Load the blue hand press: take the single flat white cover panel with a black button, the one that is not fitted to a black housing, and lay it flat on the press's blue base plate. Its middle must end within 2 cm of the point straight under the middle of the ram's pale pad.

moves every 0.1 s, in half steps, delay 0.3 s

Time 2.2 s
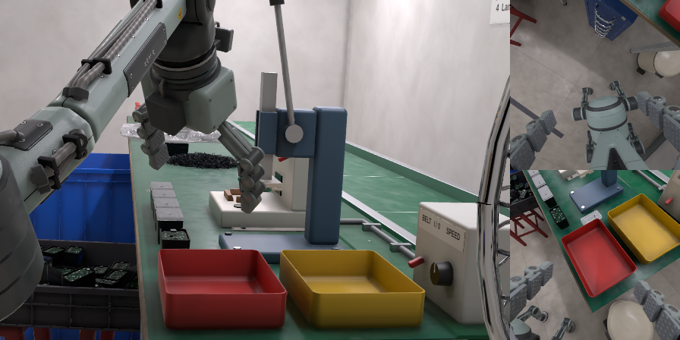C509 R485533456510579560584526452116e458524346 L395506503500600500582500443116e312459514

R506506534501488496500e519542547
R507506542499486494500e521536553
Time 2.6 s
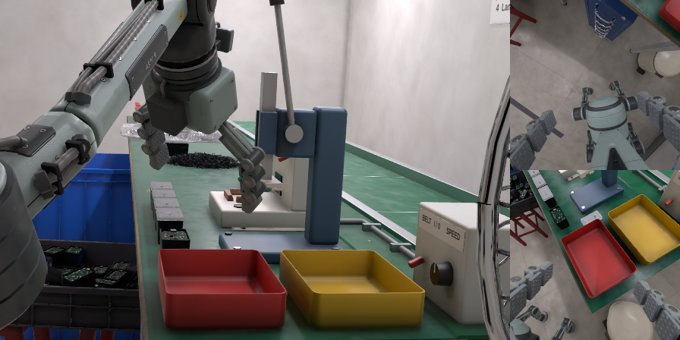C509 R485533457509579561585526454116e459526348 L395506503500600500582500443116e312459514

R515518598503470487486
R513518604503470487500
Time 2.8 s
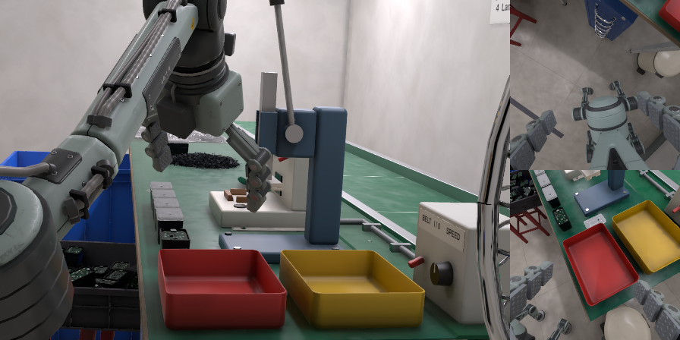C509 R486534462507579561588524458114e462531354 L395506503500600500582500443116e312459514

R513518604503470487493
R514522602503470487500
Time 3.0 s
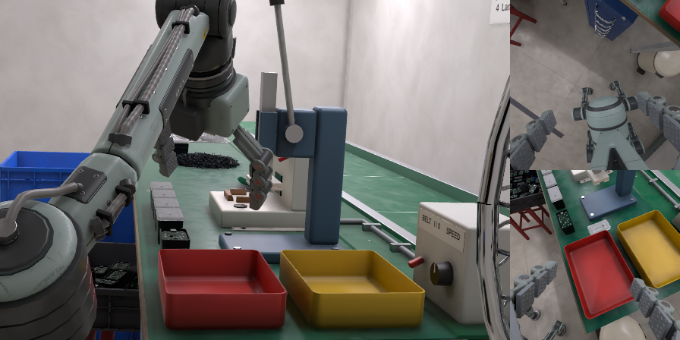C509 R487535470505578562592521467104e464536364 L395506503500600500582500443116e312459514

R515530601503472487500
R516536596503472487500
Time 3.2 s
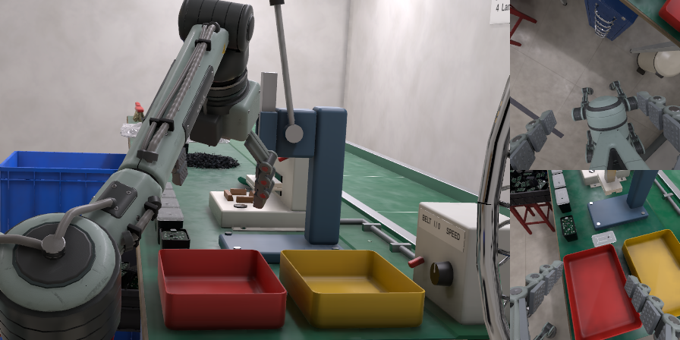C509 R489537481500578563596517478095e466540377 L395506503500600500582500443116e312459514

R514540590505472488500
R511546577505476488500
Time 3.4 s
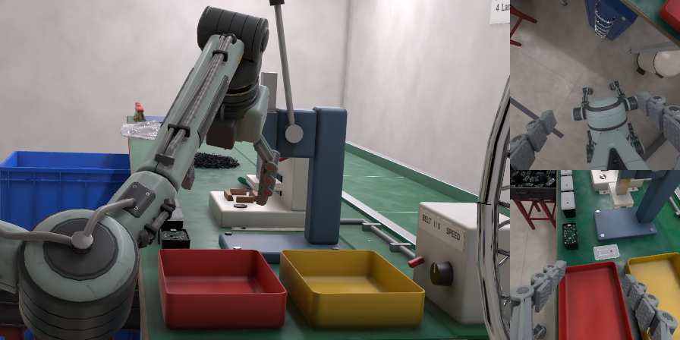C509 R490540493496577563599513490088e467541389 L395506503500600500582500443116e312459514

R510550560503482490500
R510546542504486493500
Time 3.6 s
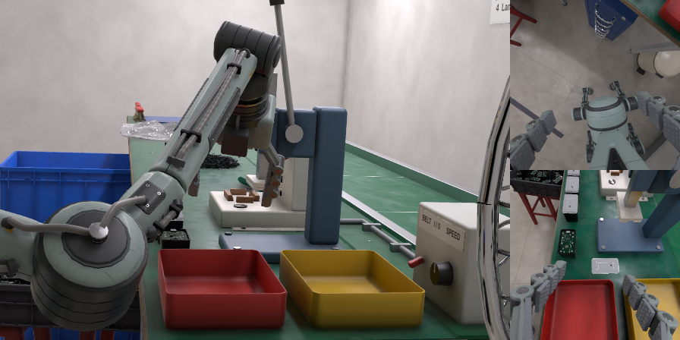C509 R492544506491577563600507505088e465541404 L395506503500600500582500443116e312459514

R506536524502492494500
hold
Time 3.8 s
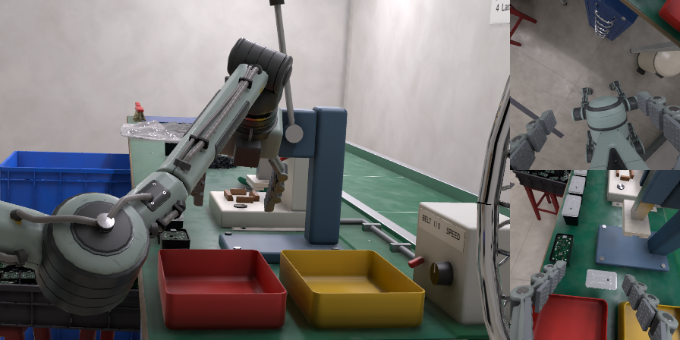C509 R493548512489577563599505512088e465541408 L395506503500600500582500443116e312459514

R501506498501500498500
hold
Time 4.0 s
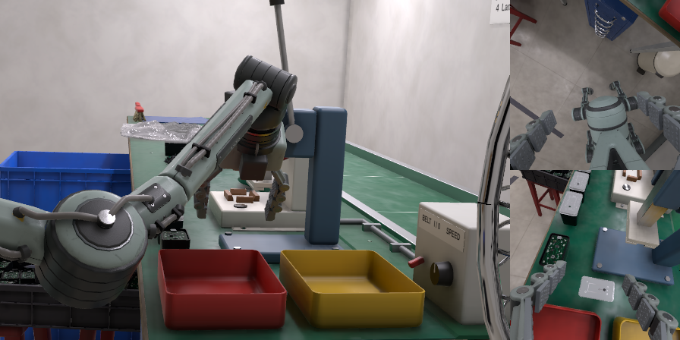C509 R494553518487577563598502519088e463542412 L395506503500600500582500443116e312459514

hold
hold
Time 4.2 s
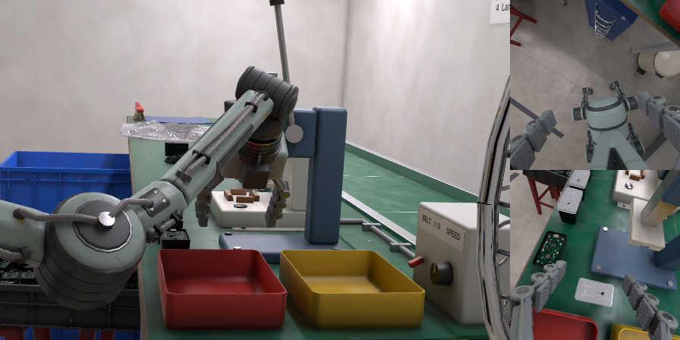C509 R494555519487577563598500520088e463542413 L395506503500600500582500443116e312459514

R513524500500502500500
R522550502500504500500
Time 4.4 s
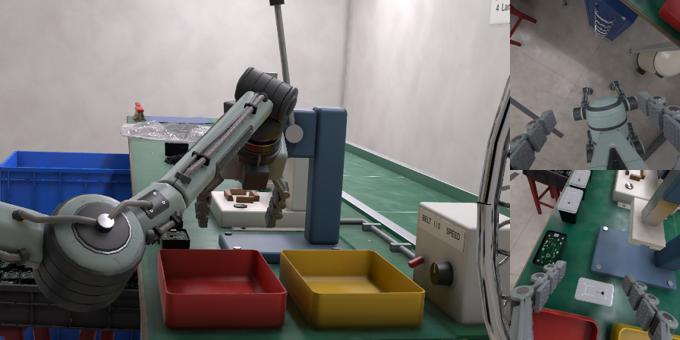C509 R494556519487577563598500520088e463543412 L395506503500600500582500443116e312459514

R516560503499504502500
R507550501
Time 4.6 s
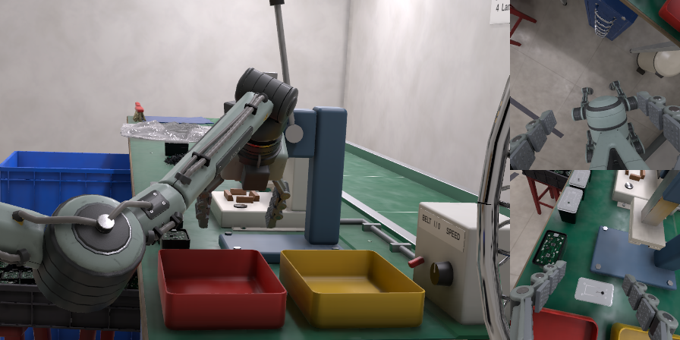C509 R494555519487577563598500520088e463543412 L395506503500600500582500443116e312459514

R501536498
R500524500
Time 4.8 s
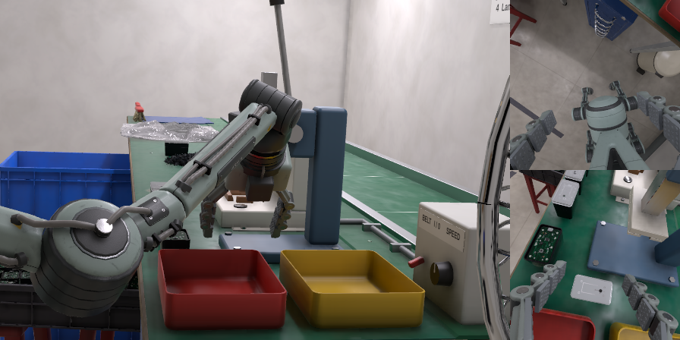C509 R496561519488577563598500519088e462544412 L395506503500600500582500443116e312459514

R500514500
R500508500
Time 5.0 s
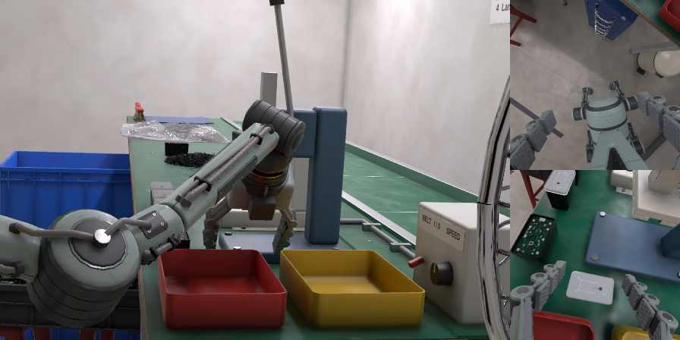C509 R497567519488577563598501518088e462547412 L395506503500600500582500443116e312459514

R500504500
hold
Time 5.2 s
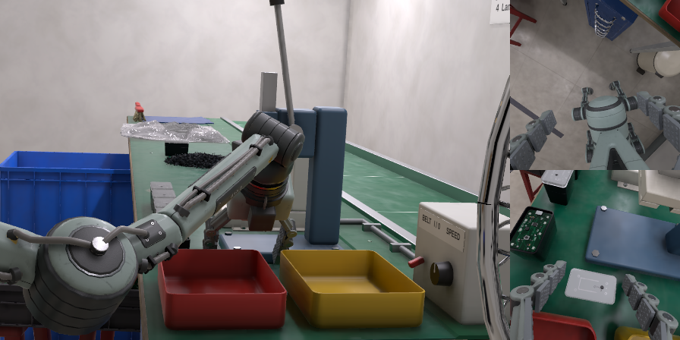C509 R497569519488577563598501518088e461548411 L395506503500600500582500443116e312459514

R500500500500500500478
hold
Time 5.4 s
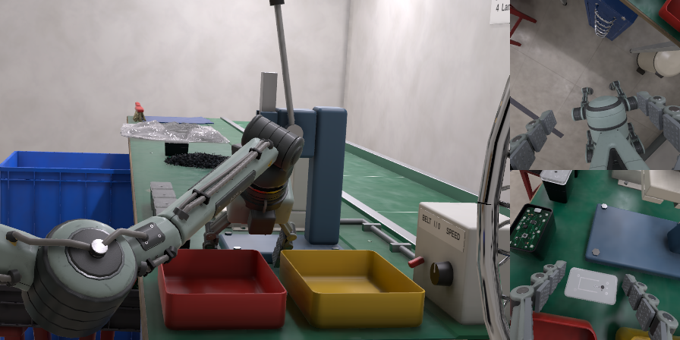C509 R497570519488577563598500518088e461548411 L395506503500600500582500443116e312459514

hold
hold
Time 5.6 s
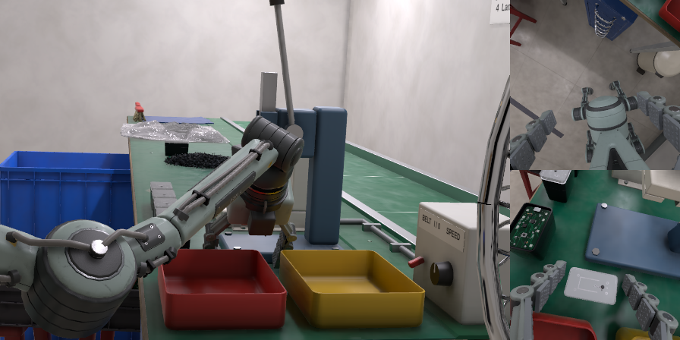C509 R497571519488577563598500518088e461548411 L395506503500600500582500443116e312459514

hold
hold
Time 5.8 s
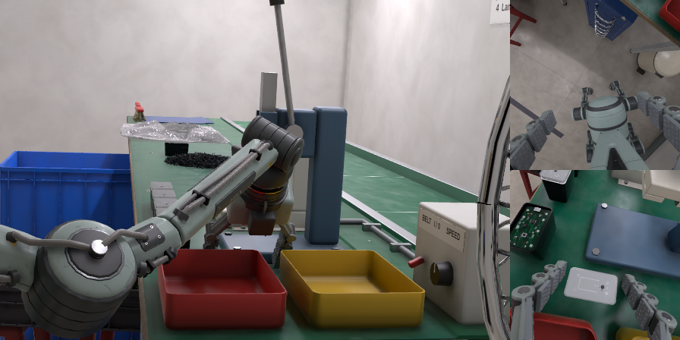C509 R497571519488577563598500518083e461548411 L395506503500600500582500443116e312459514

R499500502
R500488500
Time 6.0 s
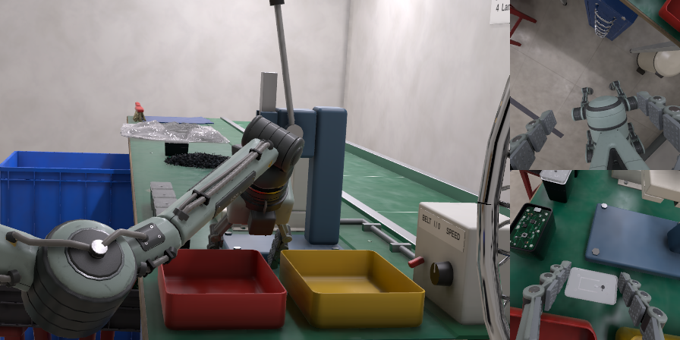C509 R497570519488577563598500518074e461548411 L395506503500600500582500443116e312459514

R500474497
R500460497
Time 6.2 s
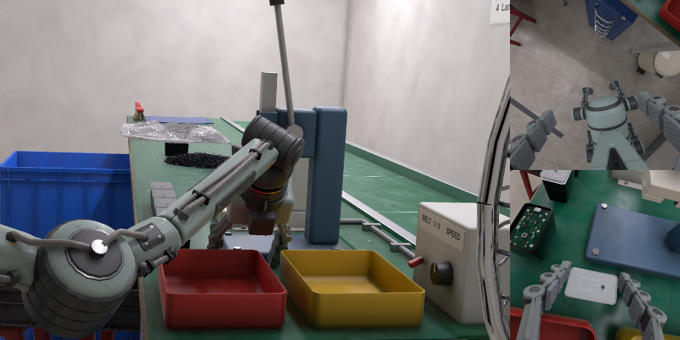C509 R497570519488577563598500518074e461548411 L395506503500600500582500443116e312459514

R500458497
R501474498
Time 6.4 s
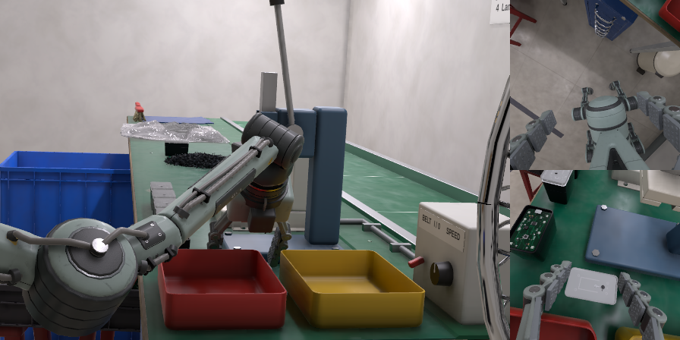C509 R497569519488577563598500518074e461548411 L395506503500600500582500443116e312459514

hold
hold
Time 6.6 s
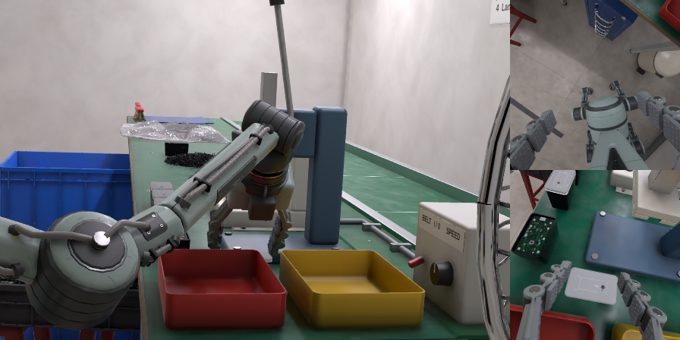C509 R497564519488577563598500518074e462546412 L395506503500600500582500443116e312459514

hold
R505498525
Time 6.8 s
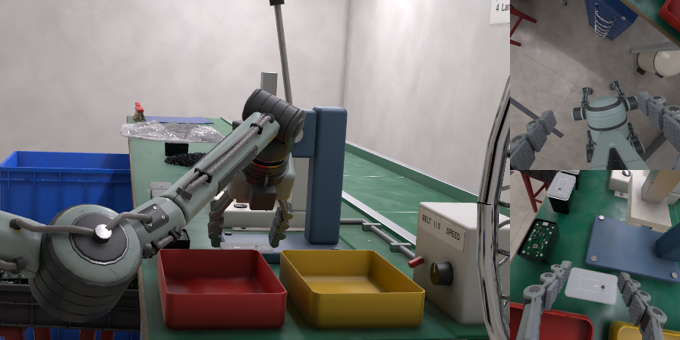C509 R497562518488577563598500518074e462545412 L395506503500600500582500443116e312459514

R513498550
R517502571
R520504579
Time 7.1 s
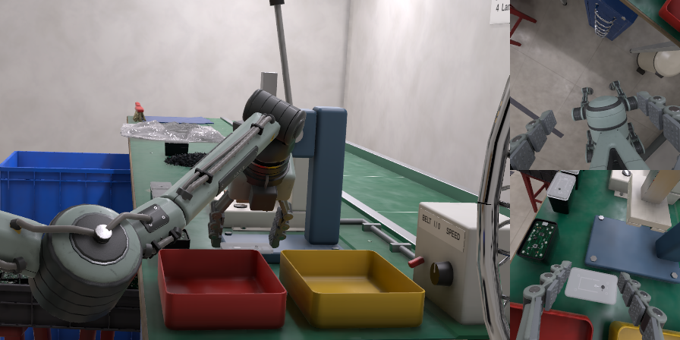C509 R497562518488577563598500518074e462545412 L395506503500600500582500443116e312459514

R518508575
R516510562
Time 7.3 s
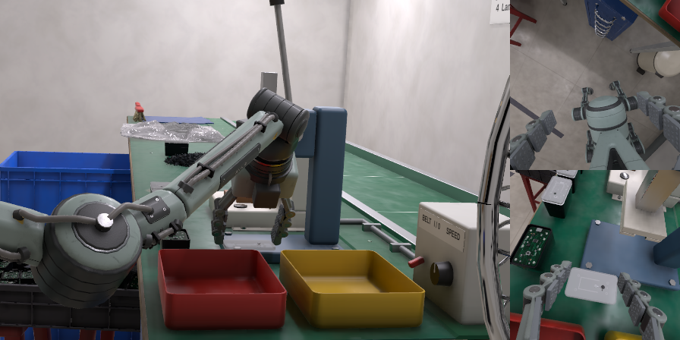C509 R499562524487577563598501518074e461542418 L395506503500600500582500443116e312459514

R511510546
R504510529
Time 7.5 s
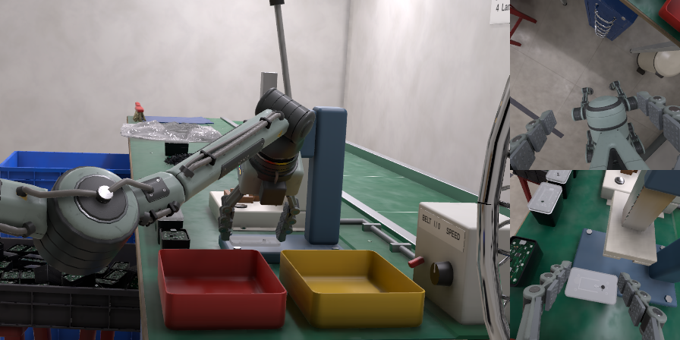C509 R501563532487577563598502519074e458537429 L395506503500600500582500443116e312459514

R500510516
R501508506
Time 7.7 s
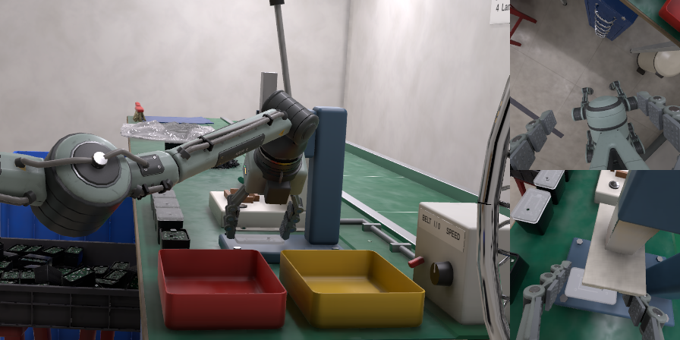C509 R502564539487577563598501519074e454530438 L395506503500600500582500443116e312459514

hold
hold
